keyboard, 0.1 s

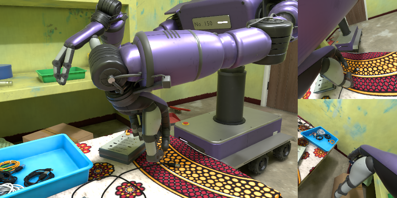R -283 170 1018, 0 100 0, -83 0 -55, 168, tips 26 -19 216, 37 182 218, 7 183 219, -22 184 213, -49 181 180. L 32 356 656, 18 98 -6, -33 0 -95, 11, tips 29 -55 196, 30 -110 198, 11 -76 130, -18 -70 116, -38 -69 105. Camera 393, -1 26 96, 100 2 0

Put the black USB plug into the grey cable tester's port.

L> d2 f1 x1
